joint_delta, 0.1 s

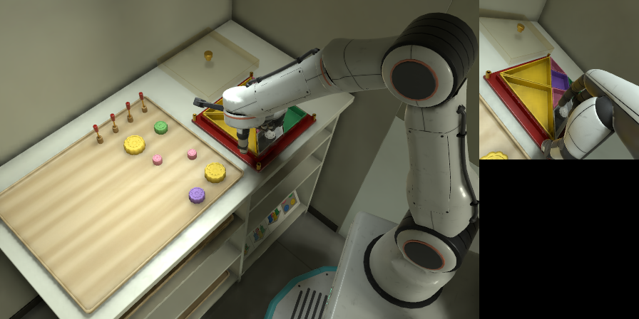R joints 14 18 122 -71 53 106, 506 -244 92, 0 -1 -100, -1 -100 1, 53, tips 21 16 176, 21 117 178, 9 62 105, -14 58 93, -30 55 84. Torso joints 530. Base. Camera 277 496 1044, 19 -55 -81, -92 -38 4

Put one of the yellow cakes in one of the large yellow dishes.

R441511484516518500502t500499500i500501500m500500500r500500499l501500500 B500500500
